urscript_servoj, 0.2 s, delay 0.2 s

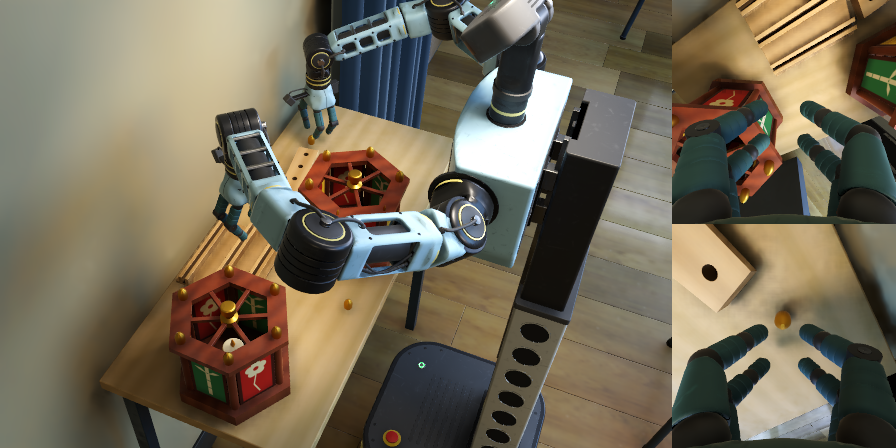R joints 87 48 -106 80 -89 72 -111, 534 -291 45, 0 0 -100, 80 -60 0, 27, tips 19 -22 131, 19 22 131, -19 22 131, -19 -22 131. L joints 131 54 -123 110 -68 84 -71, 444 239 245, 0 0 -100, -48 -88 0, 28, tips 18 22 131, 19 -22 131, -19 -22 131, -19 22 131. Torso joints 693. Base. Camera -65 1085 1285, 25 -64 -73, -92 -39 2
servoj([1.5132, 0.8398, -1.8450, 1.4033, -1.5586, 1.2498, -1.9367]) # right
rq_move(193) # right
set_thumb([0.019, -0.022, 0.131]) # right
set_index([0.019, 0.022, 0.131]) # right
set_middle([-0.019, 0.022, 0.131]) # right
set_ring([-0.019, -0.022, 0.131]) # right
servoj([2.2825, 0.9500, -2.1472, 1.9133, -1.1926, 1.4710, -1.2469]) # left
rq_move(192) # left
set_thumb([0.018, 0.022, 0.131]) # left
set_index([0.019, -0.022, 0.131]) # left
set_middle([-0.019, -0.022, 0.131]) # left
set_ring([-0.019, 0.022, 0.131]) # left
set_torso([0.693])
set_base([0.000, 0.000, 0.0000])

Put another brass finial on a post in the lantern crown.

servoj([1.4994, 0.8301, -1.8479, 1.3927, -1.5628, 1.2356, -1.9353]) # right
set_thumb([0.019, -0.021, 0.131]) # right
set_middle([-0.019, 0.023, 0.131]) # right
